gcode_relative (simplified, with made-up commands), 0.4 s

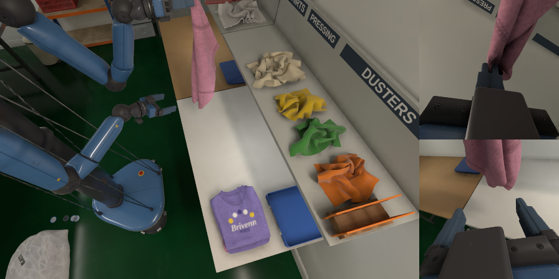R 462 113 264, 80 43 -41, 47 -88 0, 92. L 631 179 659, 100 1 0, -1 96 -29, 4. Base. Camera 547 -572 1002, 8 51 -86, 98 -21 -3

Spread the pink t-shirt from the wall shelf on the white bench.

T1 G91 G1 X0.8 Y-1.5 Z-6.0 A-0.5 B0.0 C-0.5 S91.6
T2 G91 G1 X5.7 Y-0.3 Z-11.8 A-2.0 B4.3 C0.5 S0.0
